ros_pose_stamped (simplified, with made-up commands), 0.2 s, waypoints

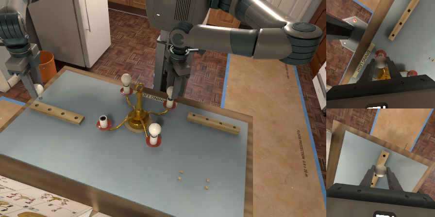R 639 -381 136, 1 0 -100, -97 -25 -1, 42. L 444 108 141, 0 0 -100, 76 65 0, 42. Base. Camera 1111 212 757, -67 -13 -73, -30 95 10
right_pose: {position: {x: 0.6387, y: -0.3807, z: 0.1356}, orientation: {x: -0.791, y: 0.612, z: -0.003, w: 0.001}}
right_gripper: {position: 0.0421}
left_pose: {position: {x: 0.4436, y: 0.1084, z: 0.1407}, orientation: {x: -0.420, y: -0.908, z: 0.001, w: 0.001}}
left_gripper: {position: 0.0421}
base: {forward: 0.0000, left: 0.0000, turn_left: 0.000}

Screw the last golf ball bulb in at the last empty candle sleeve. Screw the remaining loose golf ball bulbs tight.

right_pose: {position: {x: 0.6432, y: -0.3234, z: 0.1573}, orientation: {x: -0.877, y: 0.480, z: -0.002, w: -0.004}}
right_gripper: {position: 0.0342}
left_pose: {position: {x: 0.4436, y: 0.1084, z: 0.1402}, orientation: {x: -0.660, y: -0.751, z: -0.001, w: -0.002}}
left_gripper: {position: 0.0342}
base: {forward: 0.0001, left: -0.0001, turn_left: 0.000}
